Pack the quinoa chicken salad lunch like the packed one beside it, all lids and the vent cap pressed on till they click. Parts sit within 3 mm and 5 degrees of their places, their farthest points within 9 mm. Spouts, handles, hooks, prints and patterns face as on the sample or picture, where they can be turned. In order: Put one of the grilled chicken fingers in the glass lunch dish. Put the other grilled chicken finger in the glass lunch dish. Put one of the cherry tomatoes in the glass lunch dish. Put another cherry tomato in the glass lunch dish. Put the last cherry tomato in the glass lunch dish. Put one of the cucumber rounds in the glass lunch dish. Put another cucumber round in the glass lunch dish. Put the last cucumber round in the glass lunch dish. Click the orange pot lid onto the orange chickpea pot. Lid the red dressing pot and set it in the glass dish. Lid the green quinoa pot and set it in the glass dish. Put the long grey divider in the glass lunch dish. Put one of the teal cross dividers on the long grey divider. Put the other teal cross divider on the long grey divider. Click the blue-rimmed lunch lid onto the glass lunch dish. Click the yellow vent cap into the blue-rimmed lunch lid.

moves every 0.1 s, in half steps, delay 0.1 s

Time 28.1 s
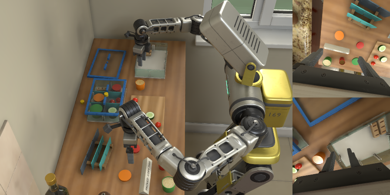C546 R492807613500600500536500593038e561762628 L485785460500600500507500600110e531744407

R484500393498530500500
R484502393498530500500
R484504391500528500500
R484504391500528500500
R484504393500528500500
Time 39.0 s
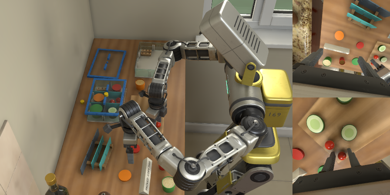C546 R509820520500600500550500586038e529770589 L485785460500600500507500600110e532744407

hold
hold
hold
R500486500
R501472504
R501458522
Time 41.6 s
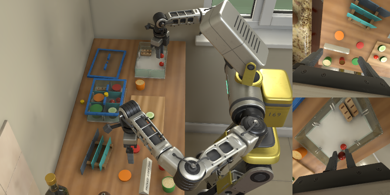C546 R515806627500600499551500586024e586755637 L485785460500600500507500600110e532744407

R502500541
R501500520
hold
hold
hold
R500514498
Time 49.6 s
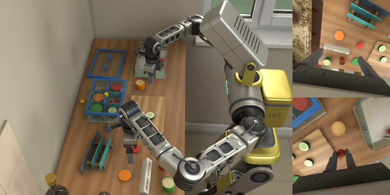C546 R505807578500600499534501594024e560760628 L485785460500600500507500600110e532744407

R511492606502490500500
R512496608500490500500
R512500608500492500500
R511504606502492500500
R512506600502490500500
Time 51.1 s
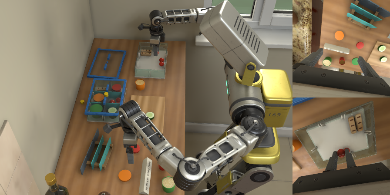C546 R510807630500600500519500598024e582755637 L485785460500600500507500600110e532744407

R502548500
R500558500
R500554500
R500540500
R500524500
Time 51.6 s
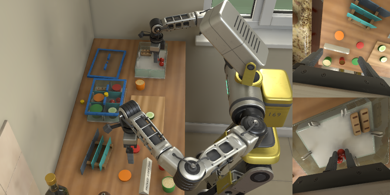C546 R511819630500600500519500598024e582757636 L485785460500600500507500600110e532744407

R500512500
hold
R500502500500500500504
hold
hold
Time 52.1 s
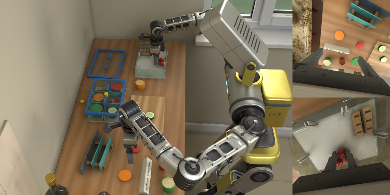C546 R510822630500600500519500598028e582758636 L485785460500600500507500600110e532744407

hold
R500488500
R500472498
R499448494
R495432487500504500500
R487432462500512500500
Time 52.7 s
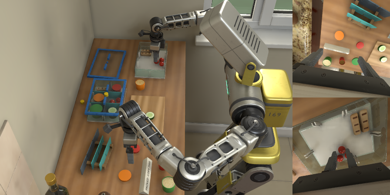C546 R510814629500600500519500598028e582757636 L485785460500600500507500600110e532744407

R478444433500520500526
R473466412500522500500
R470484402500522500500
R468496401500522500500
R467500399500524500500e436504474
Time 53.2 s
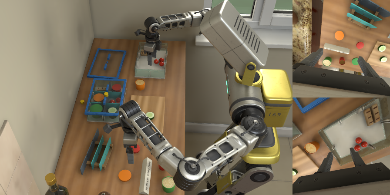C546 R504804609500600500536500593054e573757634 L485785460500600500507500600110e532744407

R467504399500522500500
R467506399500520500500
R470512400500522500500
R470514400500524500500
R468516401498524500500
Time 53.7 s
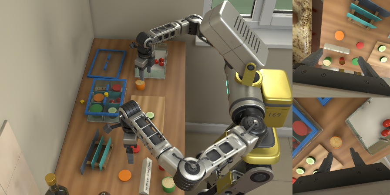C546 R496806582500600501555499584054e556759625 L485785460500600500507500600110e531744407

R468518401498524500500
R468520403500524500500
R470518402500522500500
R472516410500520500500
R475514422498518500500
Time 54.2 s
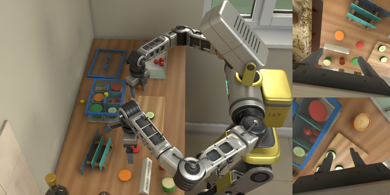C546 R487810556500600501571499570054e539762609 L485785460500600500507500600110e531744407

R483510445498514500500
R488506466500508502500
R494504485
hold
hold
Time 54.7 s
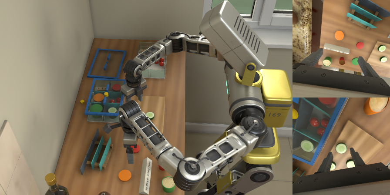C546 R484812545500600501577500564054e532764598 L485785460500600500507500600110e531744407

hold
R500508500
R500518500
R500532500
R500538500
R500534500
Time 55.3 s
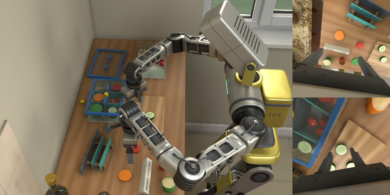C546 R484816545500600500577500564054e533766598 L485785460500600500507500600110e532744407

R500522500498500500500
R500512500
R500508500
hold
hold
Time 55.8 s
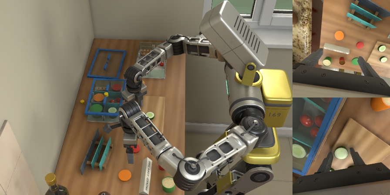C546 R484822545500600500577500564054e533768598 L485785460500600500507500600110e532744407

R500498500500500500484
hold
hold
hold
hold
hold
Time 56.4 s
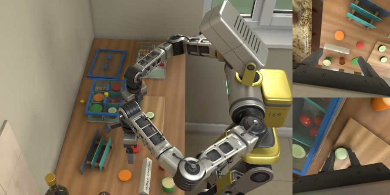C546 R484822545500600500577500564040e533768598 L485785460500600500507500600110e532744407

R500490500
R501478504
R510470524
R520468549
R529472571
R537476584
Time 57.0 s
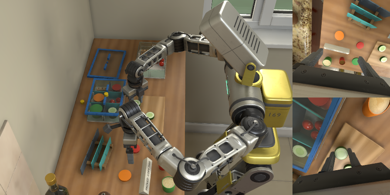C546 R486816550500600500577500564040e536766603 L485785460500600500507500600110e532744407

R540480591500502498500e556480571
R541480593
R539480593
R539480593502500500500
R541482593
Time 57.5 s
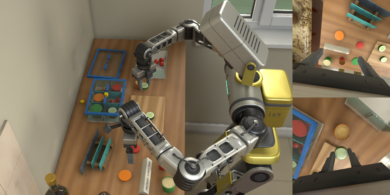C546 R495811572500600499577501563040e551762621 L485785460500600500507500600110e532744407

R541486593
R541492593
R539496592
R535500584
R530504573
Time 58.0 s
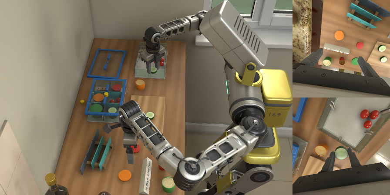C546 R507807599500600500577500563040e570758633 L485785460500600500507500600110e532744407

R523504552
R514502532
R506500515
hold
hold
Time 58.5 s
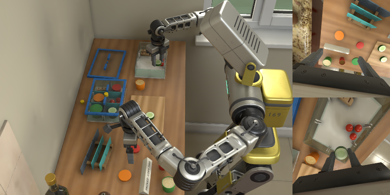C546 R512808611500600500577500563040e580756636 L485785460500600500507500600110e532744407

hold
R500510500
R500520498
R501536498
R500546500
R500552500
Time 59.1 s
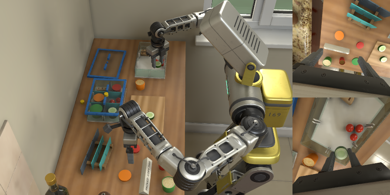C546 R512812611500600500577500563040e580757636 L485785460500600500507500600110e532744407

R500548500
R500536500
R500522500
R500512500
R500506500
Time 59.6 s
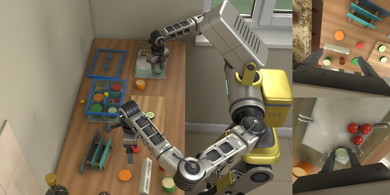C546 R512823611500600500577500563040e579760636 L485785460500600500507500600110e532744407

hold
R500502500500500500505
hold
hold
hold
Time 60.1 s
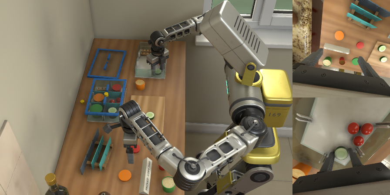C546 R512824611500600500577500563045e579760636 L485785460500600500507500600110e532744407

R500488500
R500474500
R500448500
R500428498
R499412494
R498410482e487478499
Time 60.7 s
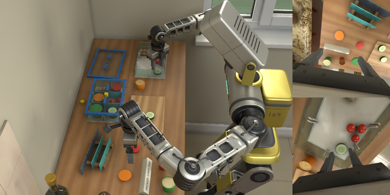C546 R512816611500600500577500563045e580758636 L485785460500600500507500600110e532744407

R494438448
R488474415
R485498397
R483504395500500500509
R485510397
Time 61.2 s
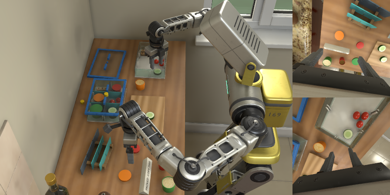C546 R510801595500600500577500563045e570756633 L485785460500600500507500600110e532744407

R486514398
R486518398
R485520397e433508454
R485520397e434506448
R484518399e434512438
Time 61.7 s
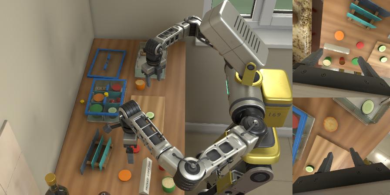C546 R506804568500600501577500563054e552760622 L485785460500600500507500600110e531744407

R486520398
R486520400
R488518408
R489516420
R493516446
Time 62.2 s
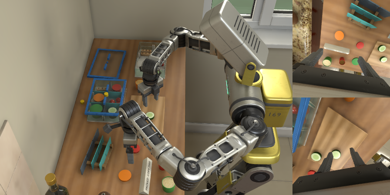C546 R503809544500600501577499563054e536763604 L485785460500600500507500600110e532744407

R495514470
R498510490
R500504498
hold
hold
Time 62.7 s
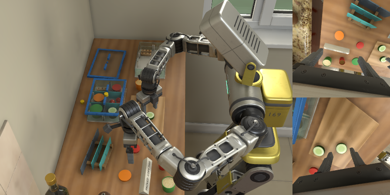C546 R501812534500600500577500563054e533765598 L485785460500600500507500600110e532744407

R500508500
R502518500
R502532500
R502540500498498500500
R500534500
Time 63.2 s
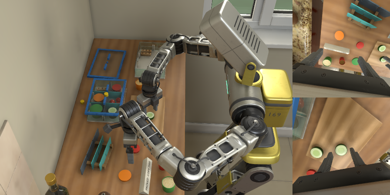C546 R501817533500600500577500564054e533767598 L485785460500600500507500600110e532744407

R500522500
R500512500
R500508500
hold
hold
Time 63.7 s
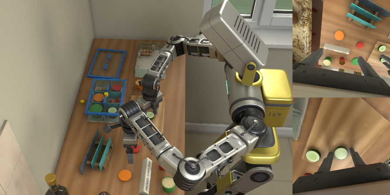C546 R501822534500600500577500564054e534770598 L485785460500600500507500600110e532744407

R500500500500500500484
hold
hold
hold
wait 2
R500488500
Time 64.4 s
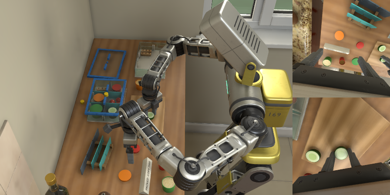C546 R501822534500600500577500564039e534770598 L485785460500600500507500600110e532744407

R501476504
R503468530
R509468562
R513472587
R514480602
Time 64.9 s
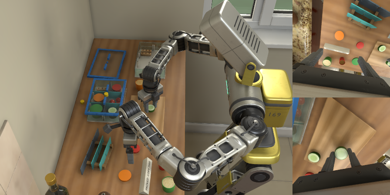C546 R503815542499600499577501564039e536767604 L485785460500600500507500600110e532744407

R516482607
R516482607501502498500
R516482607
R513480606
R515482605500500500500
